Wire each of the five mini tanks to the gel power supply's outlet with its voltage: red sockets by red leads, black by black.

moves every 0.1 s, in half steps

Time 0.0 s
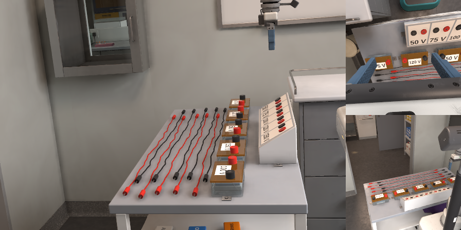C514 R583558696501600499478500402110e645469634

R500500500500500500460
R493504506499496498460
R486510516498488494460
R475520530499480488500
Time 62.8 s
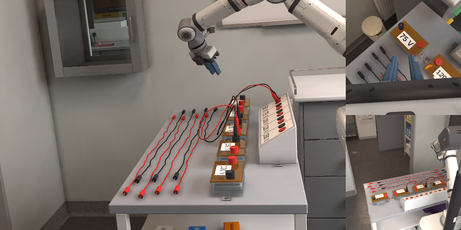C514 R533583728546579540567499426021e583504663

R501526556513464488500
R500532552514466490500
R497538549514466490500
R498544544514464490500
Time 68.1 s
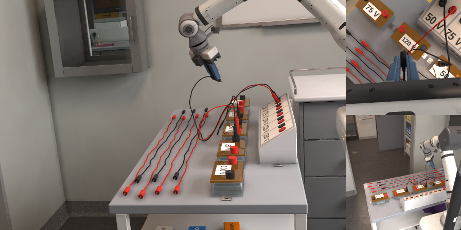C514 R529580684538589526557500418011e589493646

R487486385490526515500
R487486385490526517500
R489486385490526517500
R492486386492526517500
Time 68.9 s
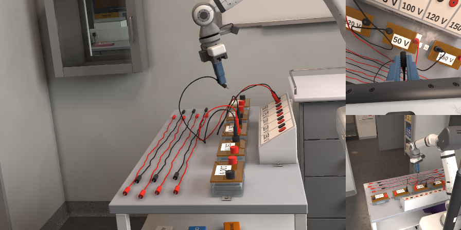C514 R531577637520598505522501403011e602482631

R560510409497528519500
R569514419497528519500
R575520426497526519500
R578522427499524519500
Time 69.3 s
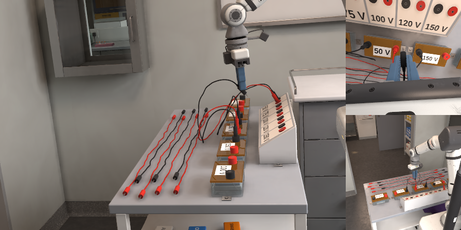C514 R545580621506600501503501400011e619474626

R573524424500524516500
R565528420500524516500
R553540421500522516500
R546550427500520515500
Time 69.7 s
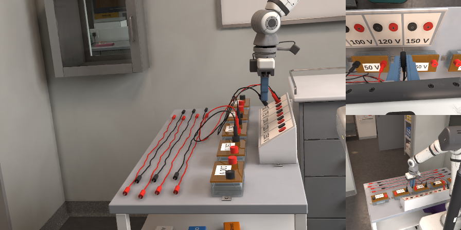C514 R559587605494600503486502401011e632471623

R538552450500512508500
R530546473
R516528491
hold
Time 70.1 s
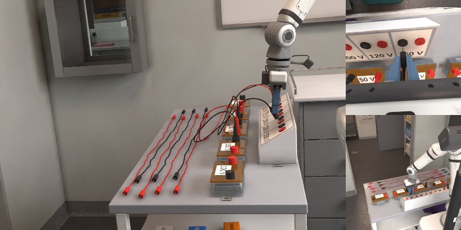C514 R564595599492600503483501402011e631471621

R501500502500502500500
hold
R500500500500500500500
R500502500
R502508499
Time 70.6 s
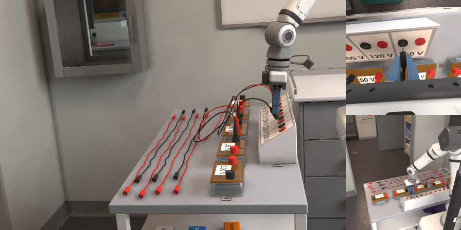C514 R564595600492600503482501402011e631471621

R506512498
R508516498
R510516497
R510516497
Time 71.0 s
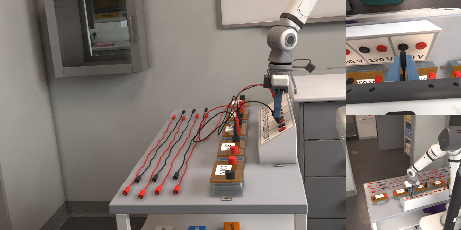C514 R565598599492600503482501402011e630472620

R510514497
R508514498
R510516497
R510518497
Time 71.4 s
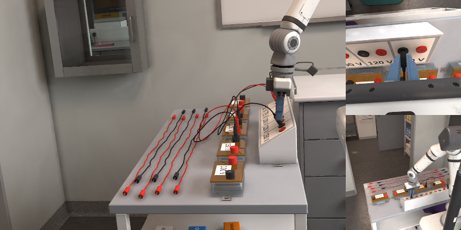C514 R566600599491600503482501402011e629472620

R510518499
hold
hold
R506510498
R504506499501500496510
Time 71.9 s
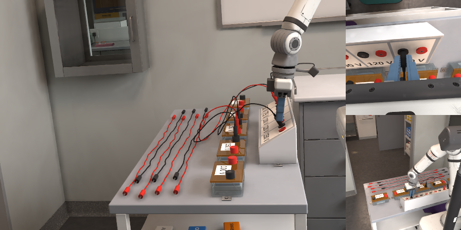C514 R567601599490599503482501402011e629472620

R502504499
hold
hold
hold
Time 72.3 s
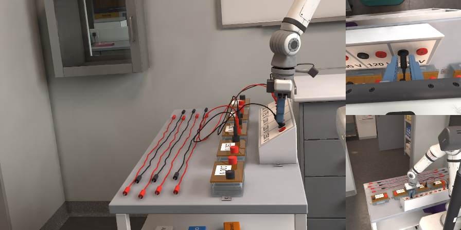C514 R567601599492600503482502402021e628472619

hold
R502476499
R501448498499502498500
R496420493498508494500
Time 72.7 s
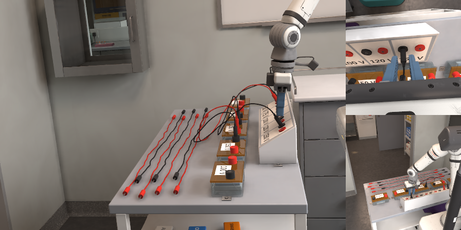C514 R567594599492600503481502402021e632471621

R486408487497516490500
R470416481494524485500
R461436478493530481500
R451460472492532479500
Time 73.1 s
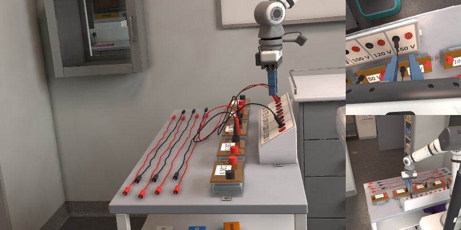C514 R562580595502600500466501406021e635470622

R444476468492532479500
R438488463490532480500
R434496462489532482500
R431500461487532483500
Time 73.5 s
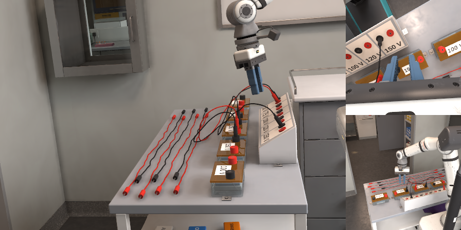C514 R548576587517598491443502418021e619475618

R431502459485532483500
R428504457486532485500
R426506458484532486500
R426506458484532486500
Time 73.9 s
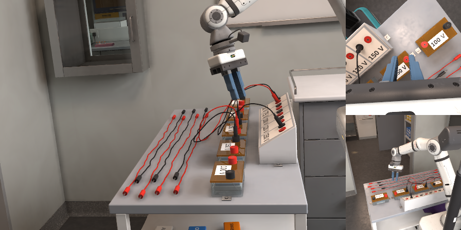C514 R533577578524594476426502433021e603482615

R426506458482532488500
R426506458482532488500
R426506458481532491500
R426508458481532491500
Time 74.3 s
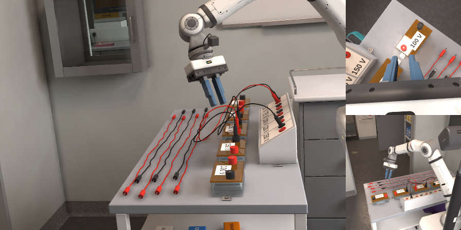C514 R517578568524588459413501452021e589492613

R426512458479532491500
R431516461479532493500
R434522464480534495500
R439528467478534496500
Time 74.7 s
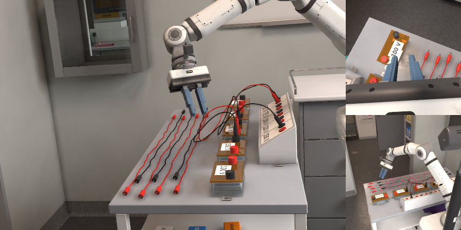C514 R505582561519581444405502470021e579501612

R444536468478532496500
R449548472479532498500
R456556477479532499500
R462566481478534502500
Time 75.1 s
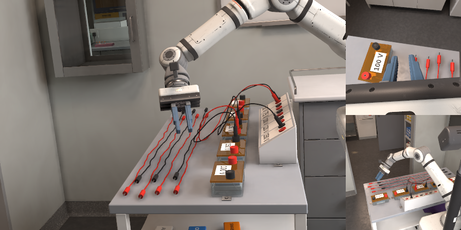C514 R494591555506571429400502493021e573508613

R466576482478532502500
R469590486480530501500
R474594488484526502500
R484584494490518503500
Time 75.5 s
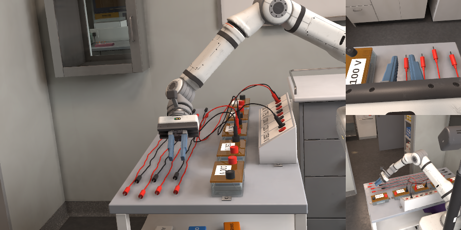C514 R487611551488559420401501515021e567517612

R493564496495510504500
R498536499
hold
R500498500500500500500
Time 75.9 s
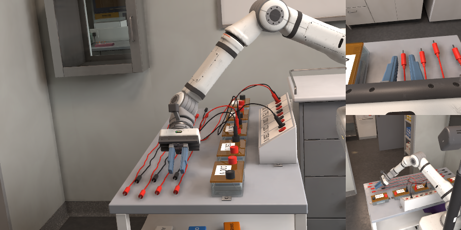C514 R486618551485558419402501518021e564522611

R502498499
hold
hold
R499512488
R496526476
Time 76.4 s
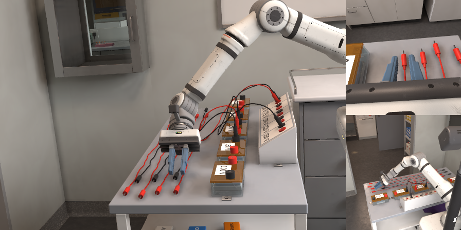C514 R486619549486558419402501518021e564523611

R497538474
R497538482
R500532492
R499522496
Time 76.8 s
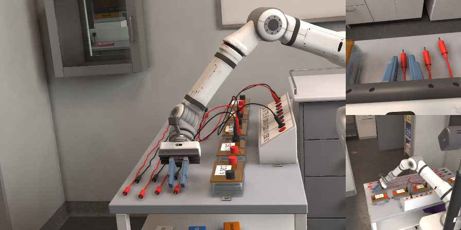C514 R486626546486558420402501518021e561528608

R502512499
hold
hold
R500500500500500500479
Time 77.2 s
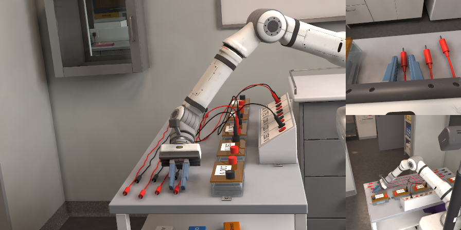C514 R486627546486558419402501518021e561529608

R500500500
hold
hold
hold
hold
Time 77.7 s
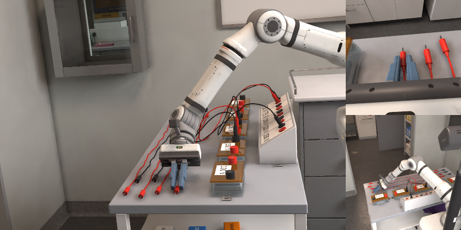C514 R486627546486558419402501518011e561529608

R501476504502500499500
R502452508506498498500
R506428515516496498500
R512420520526494495500
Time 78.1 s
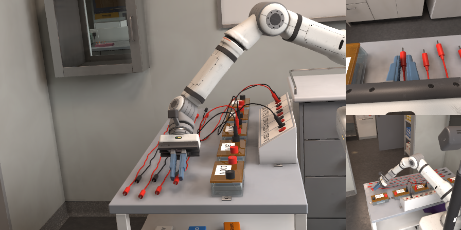C514 R486621547487560421402501517011e564523609

R512418522531492494500
R513426524536492494500
R513438525536492494500
R517442524536492496500
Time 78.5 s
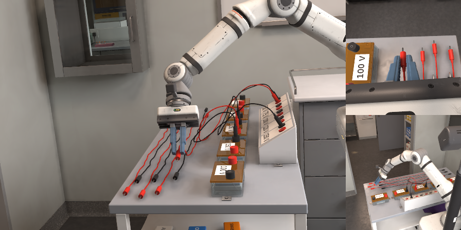C514 R489604553494579439401501512011e571511608

R521448525536492496500
R525452524538492496500
R530460527538492496500
R537466529536492496500
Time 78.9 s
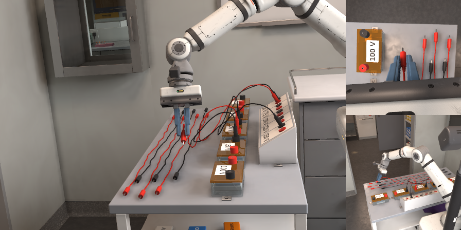C514 R493595557498591459400501507011e578504606

R542468532537492498500
R546472531537490498500
R552476531537492498500
R555480533537492500500
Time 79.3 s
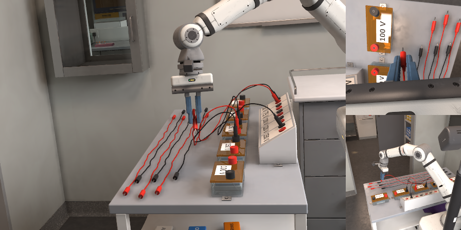C514 R503588565501599487400501500011e585498603

R559484534537492500500
R561488533537492500500
R558490532537492500500
R556492532537492500500
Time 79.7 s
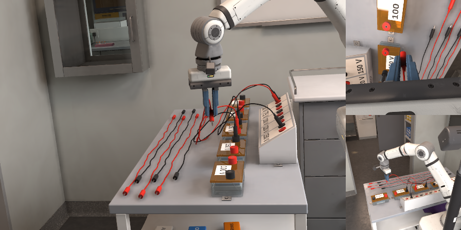C514 R515585572499599513400500494011e594491601

R554498531538492502500
R550506530536492503500
R544516525536492503500
R535528522536492503500
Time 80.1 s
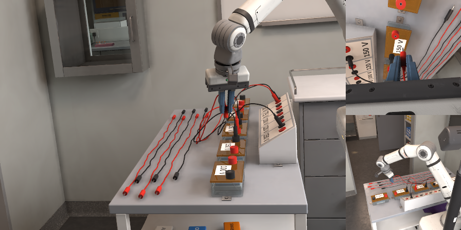C514 R525586579495592538401500488011e599488598

R526552518534494503500
R516572514530494504500
R508572508521496502500
R505558503511498501500
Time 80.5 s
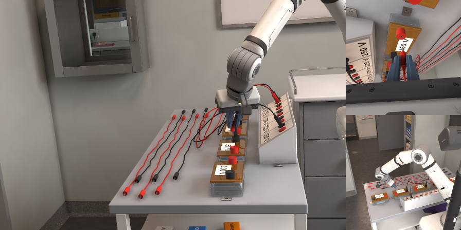C514 R529597582491583556401500484011e596494590

R502532501
R502512501
hold
hold
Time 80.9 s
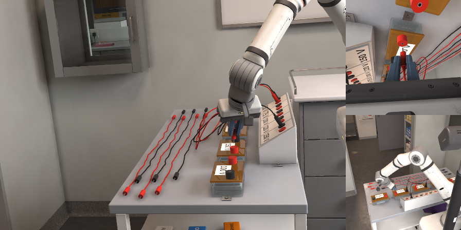C514 R530603582490581558401500484011e595496589

hold
R498508501
R498514501
R498520501
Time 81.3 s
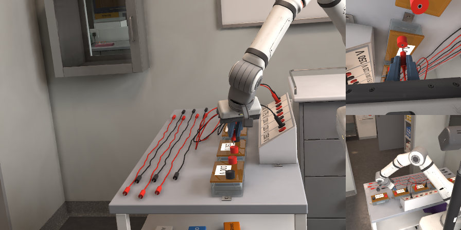C514 R529604582491581558401500484011e594497589

R500518500
R500518500
R500520500
R500518500
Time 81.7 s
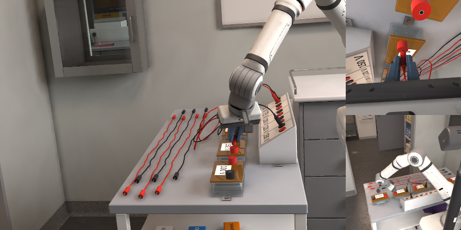C514 R529608582491581558401500484011e592498588

R500518500
R498522501
R498524501
hold
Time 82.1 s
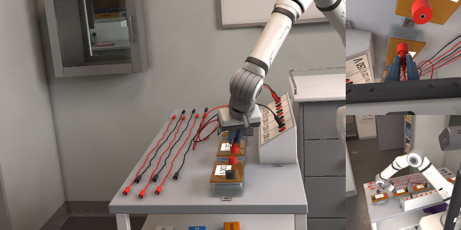C514 R530609582491580559401500484011e592499587

hold
R498512501
R498506501496500501510
R500504500
